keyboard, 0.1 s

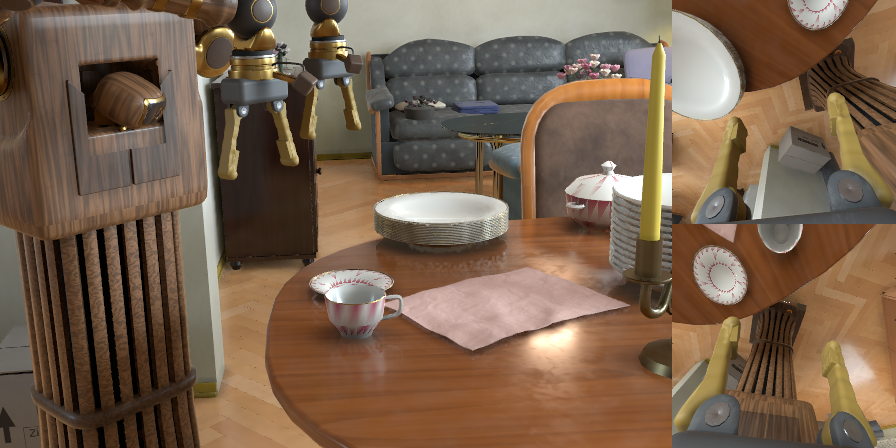R -116 215 1158, 0 100 0, -69 0 -72, 100. L -17 212 1461, 0 100 0, -69 0 -72, 100. Camera 450, -1 26 97, 100 4 0

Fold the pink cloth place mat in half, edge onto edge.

L> x6
